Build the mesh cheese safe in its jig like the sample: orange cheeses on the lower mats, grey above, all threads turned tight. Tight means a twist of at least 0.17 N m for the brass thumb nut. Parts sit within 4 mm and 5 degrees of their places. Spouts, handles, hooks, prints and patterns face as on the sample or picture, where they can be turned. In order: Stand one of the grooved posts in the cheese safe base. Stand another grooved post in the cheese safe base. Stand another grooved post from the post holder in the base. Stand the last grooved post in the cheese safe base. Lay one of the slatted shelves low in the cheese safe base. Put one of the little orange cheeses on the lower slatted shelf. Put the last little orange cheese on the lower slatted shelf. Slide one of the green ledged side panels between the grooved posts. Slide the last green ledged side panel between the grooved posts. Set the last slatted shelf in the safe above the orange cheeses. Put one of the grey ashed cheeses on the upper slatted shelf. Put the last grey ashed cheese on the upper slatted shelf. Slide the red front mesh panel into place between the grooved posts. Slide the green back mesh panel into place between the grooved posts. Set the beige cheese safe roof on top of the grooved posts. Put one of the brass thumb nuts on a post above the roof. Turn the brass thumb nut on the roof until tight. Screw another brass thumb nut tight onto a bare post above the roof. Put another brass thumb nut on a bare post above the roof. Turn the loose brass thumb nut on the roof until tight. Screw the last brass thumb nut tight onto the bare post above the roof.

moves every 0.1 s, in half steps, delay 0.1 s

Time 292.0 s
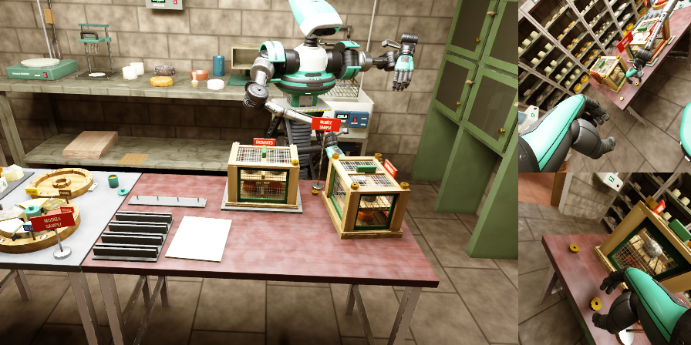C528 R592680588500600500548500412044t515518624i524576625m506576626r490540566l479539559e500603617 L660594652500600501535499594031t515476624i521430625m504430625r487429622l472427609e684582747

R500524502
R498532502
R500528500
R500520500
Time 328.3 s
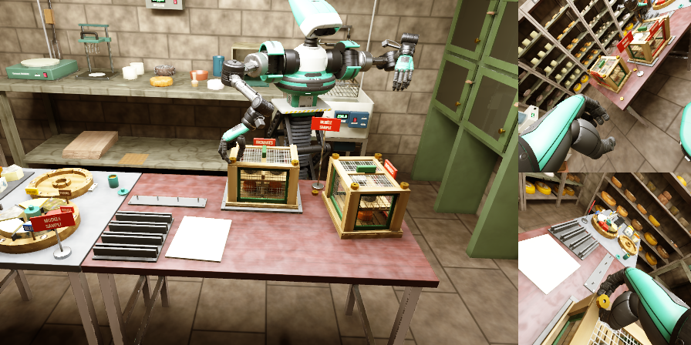C528 R481639540500600500400500491021t506529623i525562625m507567626r490542556l478542551e475579621 L660594652500600501535499594031t515476624i521430625m504430625r487429622l472427609e684582747

Rt502494500i500507500m500505500r500500501l500499501
Rt505494501i500509500r500499502l501497503
Rt506496501i498508500m500502500r500499506l500499504
Rt505498501i498503500r500499504l501498504
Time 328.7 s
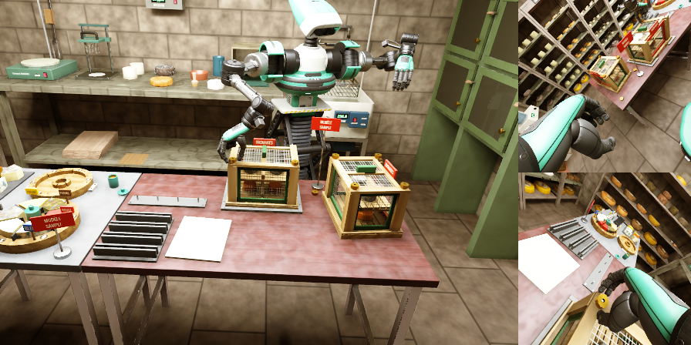C528 R481639540500600500400500491034t512523624i524572625m507572626r490541560l478540554e475579622 L660594652500600501535499594031t515476624i521430625m504430625r487429622l472427609e684582747

Rt503499500i499500500l501499505
Rt502500500r500500502
hold
Rt501500500r500500502l500500502
Rr500500502
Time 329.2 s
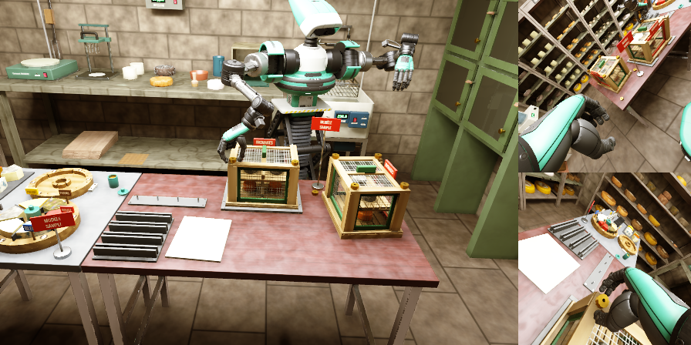C528 R481639540500600500400500491034t515522624i524571625m507571626r490541564l479539559e475579621 L660594652500600501535499594031t515476624i521430625m504430625r487429622l472427609e684582747

Rr500500502
Rr500500502
hold
R500494502t500498500i500502500m500502499
R503484504500498500500
R508472511500496500500
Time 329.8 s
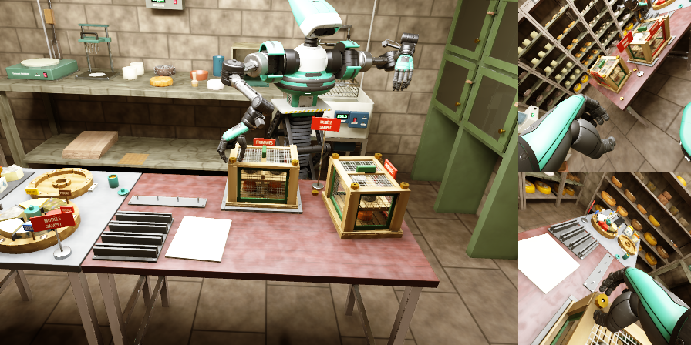C528 R481638540500600500400500490037t515521624i524573625m507573625r490541566l479539560e475579622 L660594652500600501535499594031t515476624i521430625m504430625r487429622l472427609e684582747

R518460521500492500500
R533454536500484500500
R551454554500476500500
R564460569500470498500
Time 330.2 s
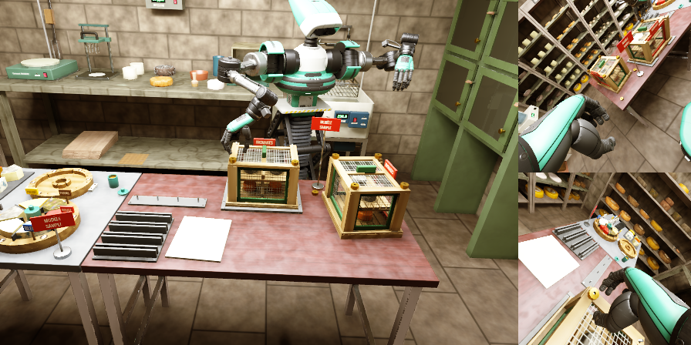C528 R487630547500600500402500480038t515521624i524573625m507573625r490541566l479539560e469576626 L660594652500600501535499594031t515476624i521430625m504430625r487429622l472427609e684582747

R572468582502468498500
R576474588503466495500
R576478591504464491500e467490531
R573480594508464486500
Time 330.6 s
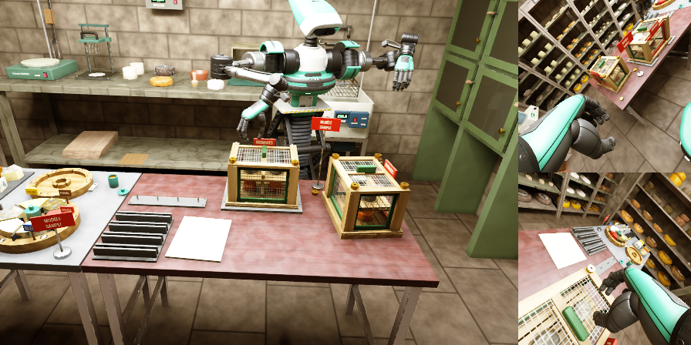C528 R502624564503600501409503458038t515520624i524573625m507573625r490541566l479539560e461575633 L660594652500600501535499594031t515476624i521430625m504430625r487429622l472427609e684582747

R571482595511466484500
R569484595515468481500
R568490593515468481500
R571502586513466483500
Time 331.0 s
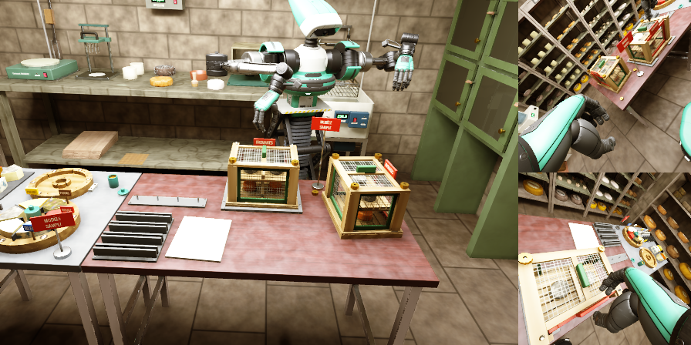C528 R516621584513599510422516439038t515520624i524573625m507573625r490541566l479539560e456574638 L660594652500600501535499594031t515476624i521430625m504430625r487429622l472427609e684583747

R576516579512464490500
R582536566507464495500e517502481
R585554551500464500500e530502466
R587570539493464505500
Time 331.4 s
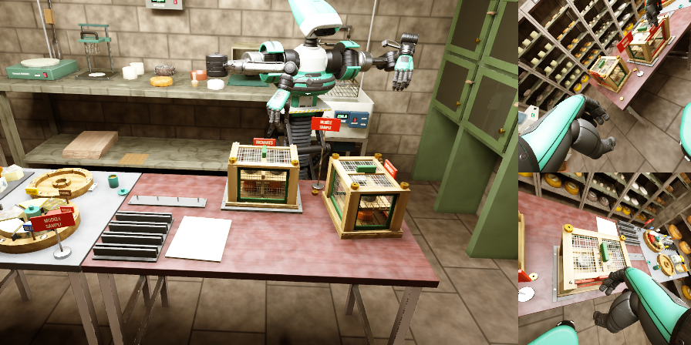C528 R534629599512598517443521421038t515520624i524573625m507573625r490541566l479539560e459575634 L660594652500600501535499594031t515476624i521430625m504430625r487429622l472427609e684582747

R585580531489464508500
R584582525485462509500
R583586521483464507500
R577590518483464505500e571530454
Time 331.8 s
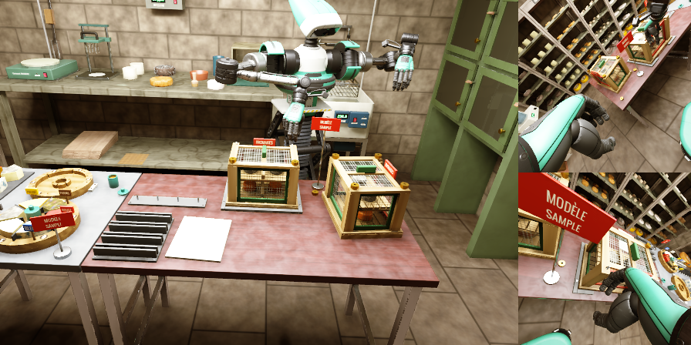C528 R548644603503599510461510408038t515520624i524573625m507573625r490541566l479539560e472580623 L660594652500600501535499594031t515476624i521430625m504430625r487429622l472427609e684583747

R570594513482464503500
R554598506484466503500
R540604497486468503500
R522602490488472500500e528540495
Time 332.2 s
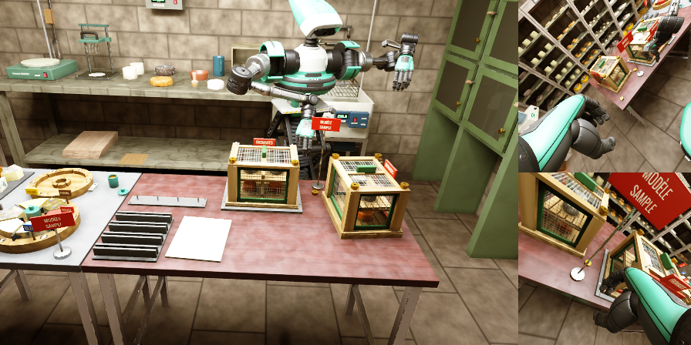C528 R560664604499600500484500401038t515520624i524573625m507573625r490541566l479539560e484588618 L660594652500600501535499594031t515476624i521430625m504430625r487429622l472427609e684583747

R509590484490476500500e514530499
R501570484494482499500e505524503
R497548486496488499500e501520504
R497526493498494498500e498508502
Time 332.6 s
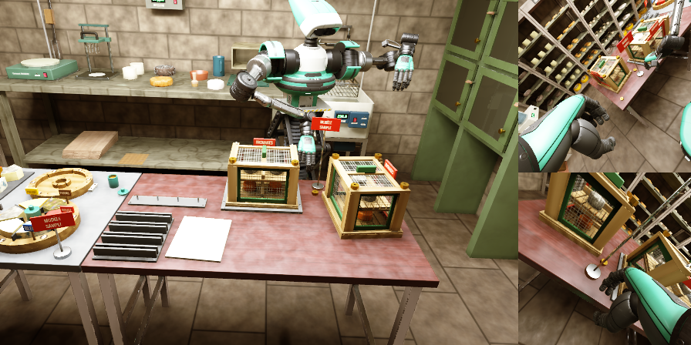C528 R561679602500600495499495400038t515520624i524573625m507573625r490541566l479539560e486594618 L660594652500600501535499594031t515476624i521430625m504430625r487429622l472427609e684582747

hold
hold
hold
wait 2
R499500496
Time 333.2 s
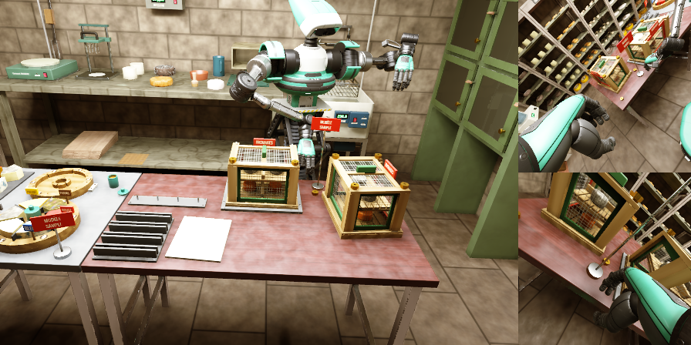C528 R561680601500600494499494400038t515520624i524573625m507573625r490541566l479539560e486594618 L660594652500600501535499594031t515476624i521430625m504430625r487429622l472427609e684582747

R500500490
R500500480
R499500474
R498500466
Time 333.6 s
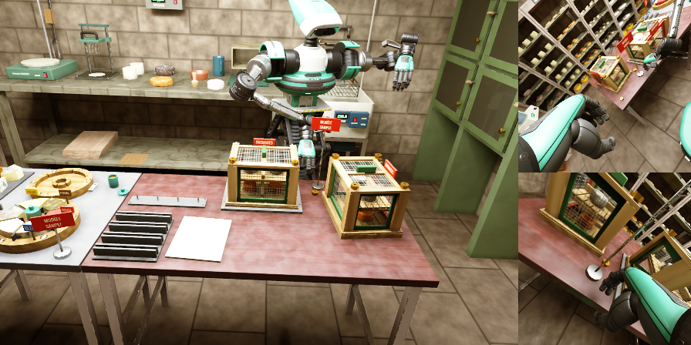C528 R561680598500600495499495400038t515520624i524573625m507573625r490541566l479539560e486593618 L660594652500600501535499594031t515476624i521430625m504430625r487429622l472427609e684582747

R497500460
R498500456
R498500458
R498500458e504492497
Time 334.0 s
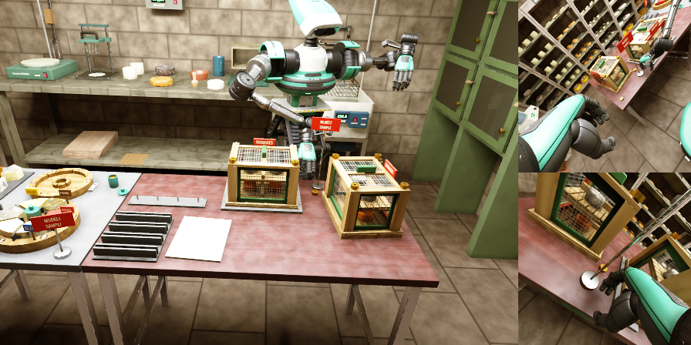C528 R561680590500600495499495400038t515520624i524573625m507573625r490541566l479539560e485593618 L660594652500600501535499594031t515476624i521430625m504430625r487429622l472427609e684582747

R498500456e505488495
R498500458
R498500458
R498498460500500498500
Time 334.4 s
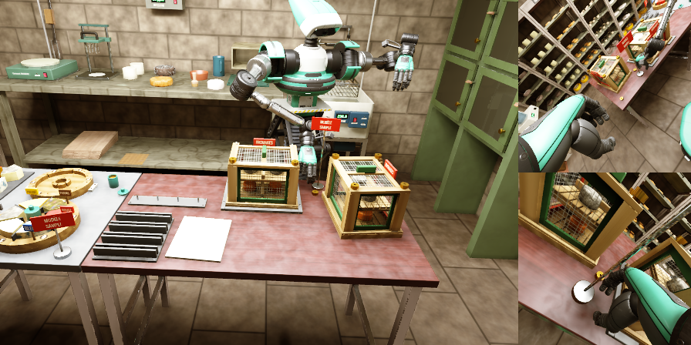C528 R561680581500600495499495400038t515520624i524573625m507573625r490541566l479539560e486591617 L660594652500600501535499594031t515476624i521430625m504430625r487429622l472427609e684583747

R501500461499500496500
R504502467499502494500
R506502468499502492500
R507500470500502490500
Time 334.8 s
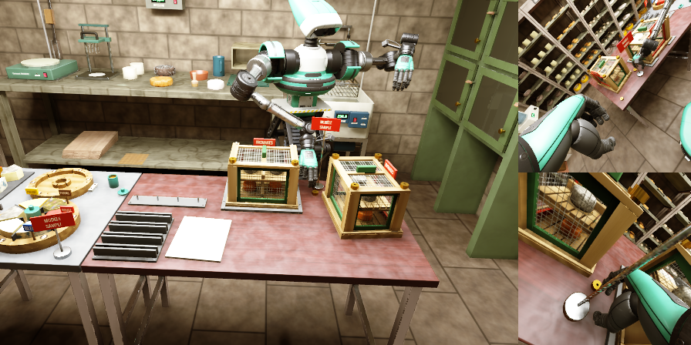C528 R561681573504600494498494400038t515520624i524573625m507573625r490541566l479539560e487592617 L660594652500600501535499594031t515476624i521430625m504430625r487429622l472427609e684583747

R507500472500500488500
R505500475498500488500e500500500
R508502476498502490500
R508500476498502490500
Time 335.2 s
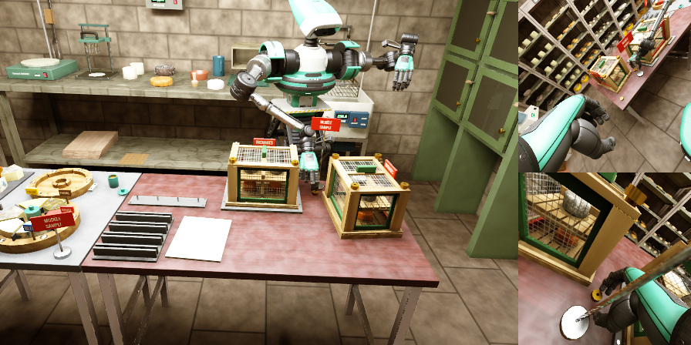C528 R563681568511599494497494400038t515520624i524573625m507573625r490541566l479539560e487592617 L660594652500600501535499594031t515476624i521430625m504430625r487429622l472427609e684583747

R506502480500500492500
R503500485501500494500
R502500491
hold
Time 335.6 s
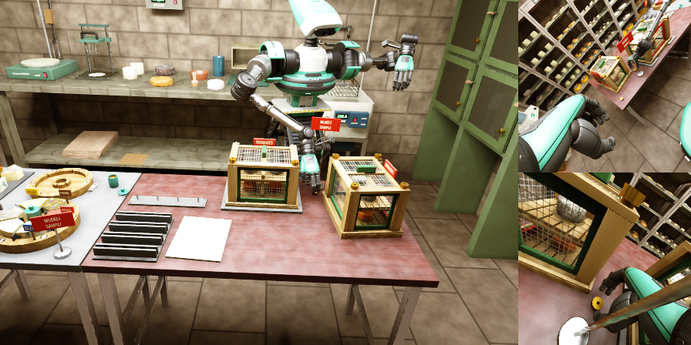C528 R564681565516599494496495400038t515520624i524573625m507573625r490541566l479539560e487593617 L660594652500600501535499594031t515476624i521430625m504430625r487429622l472427609e684583747

hold
hold
R500508502498500502500
R502518502499502504500
R502524502
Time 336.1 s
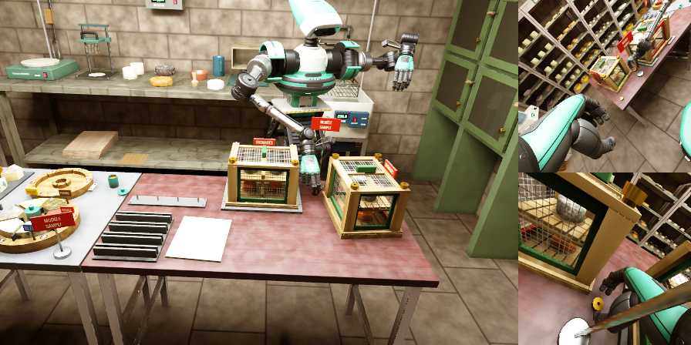C528 R564683565514599494496494400038t515520624i524573625m507573625r490541566l479539560e488594617 L660594652500600501535499594031t515476624i521430625m504430625r487429622l472427609e684583747

R502522500500500502500
R500516500
hold
hold
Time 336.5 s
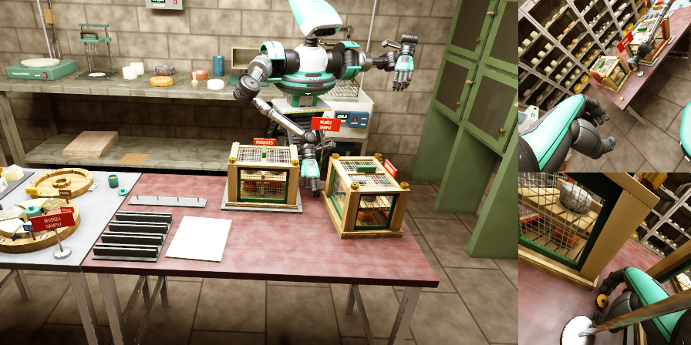C528 R565686565513599494496494400038t515520624i524573625m507573625r490541566l479539560e490596617 L660594652500600501535499594031t515476624i521430625m504430625r487429622l472427609e684583747

hold
Rt500506500i500494500m499495500
Rt500511500i500489500m499490500
Rt501504500i500499500m500499500
Rt501508498i499497499m500497499r500500499l500500499
Rt501512496i499496498m500496498r500500497l501500497
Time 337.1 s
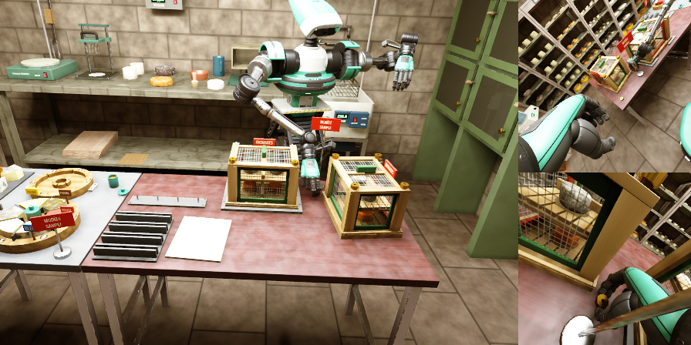C528 R565686565513599494496494400026t515527625i524567625m506568625r490541566l479539560e490596617 L660594652500600501535499594031t515476624i521430625m504430625r487429622l472427609e684583747

Rt501514496i499493498m500493498
Rr500500497l501501497
Rr500500497l501501497
R500496500
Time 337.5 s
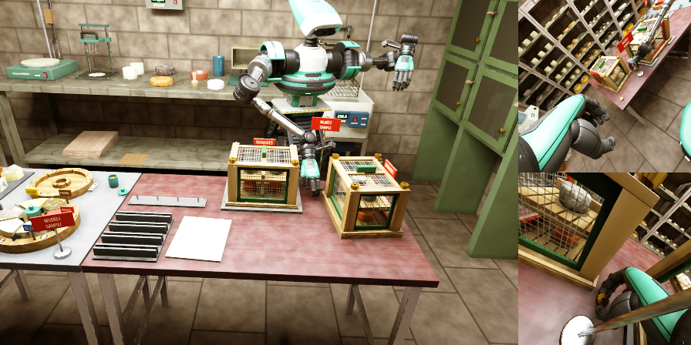C528 R565686565513599494496494400021t515531623i523566625m506566624r490541562l479539556e490596617 L660594652500600501535499594031t515476624i521430625m504430625r487429622l472427609e684583747

R500494500r500500497l500500498
R500488500l500500498
R498484502r500501497l500500498
R497480505
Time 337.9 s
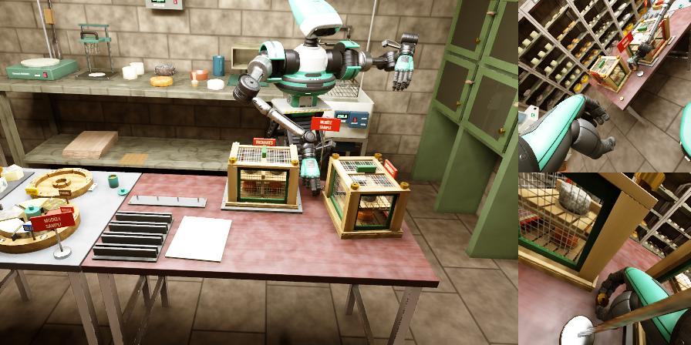C528 R565685565513599494496494400021t515531623i523566625m506566624r490541559l479540553e489595617 L660594652500600501535499594031t515476624i521430625m504430625r487429622l472427609e684583747

R496480511e490484500
R494484513500500502500r499501499l500501499
R494488520501498504500
R492492522500498508500
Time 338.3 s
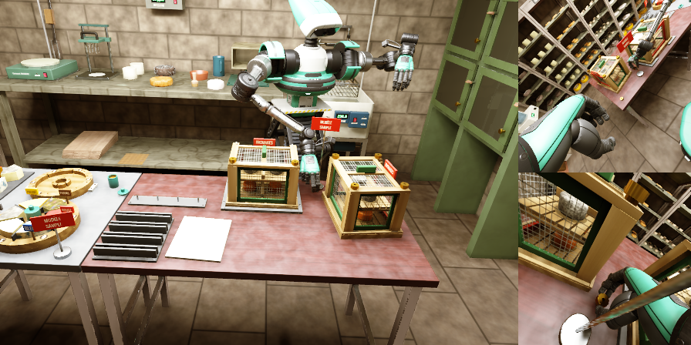C528 R564681567513599494496494400021t515531623i523566625m506566624r490542557l479540552e487592617 L660594652500600501535499594031t515476624i521430625m504430625r487429622l472427609e684583747

R491496526500498510500r500501499l500501499
R493498528500498510500
R493498530500500510500
R494498532502500510500
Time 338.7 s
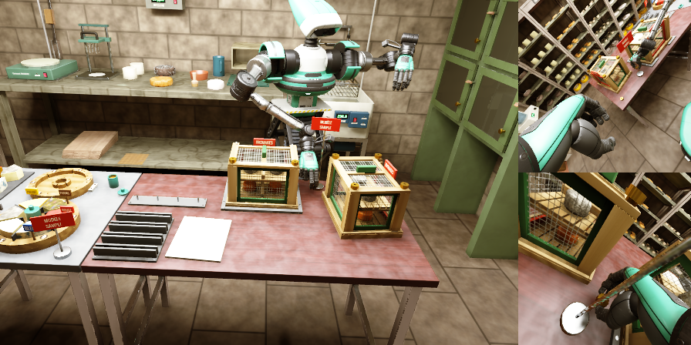C528 R562681573505600493498494400021t515531623i523566625m506566624r490543556l478542551e486592617 L660594652500600501535499594031t515476624i521430625m504430625r487429622l472427609e684583747

R495498536501500508500e504492497
R495498540501498506500e500494500
R501496547501498504500e500498500
R501498551
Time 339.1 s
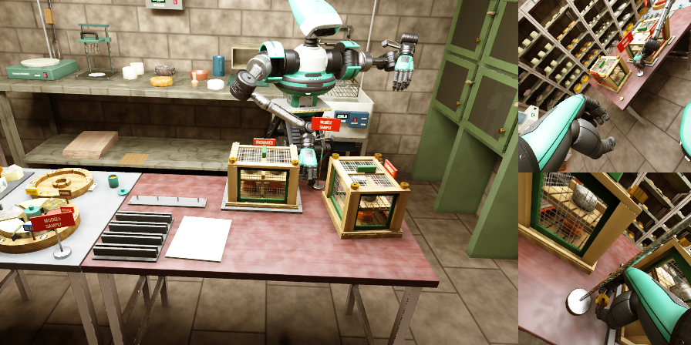C528 R561680580501600494499494400021t515531623i523566625m506566624r490543556l478542551e486591617 L660594652500600501535499594031t515476624i521430625m504430625r487429622l472427609e684582747

R502498553
R502498553
R502498553
R502492553
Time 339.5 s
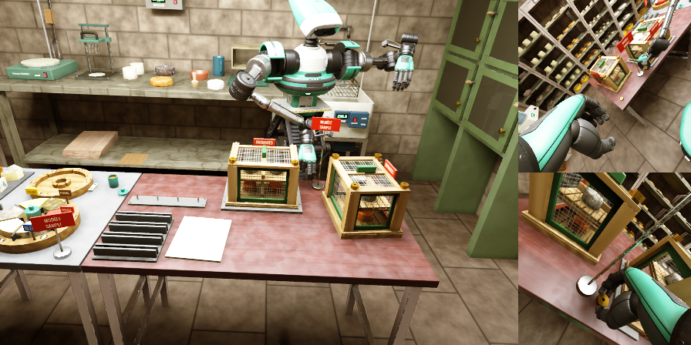C528 R561680590501600494499494400021t515531623i523566625m506566624r490543556l478542551e485593618 L660594652500600501535499594031t515476624i521430625m504430625r487429622l472427609e684583747

R504482552502496500500e494494501
R503464548508490499500e484478503
R502442542512484498500e469464508
R496418533516480497500e450452518
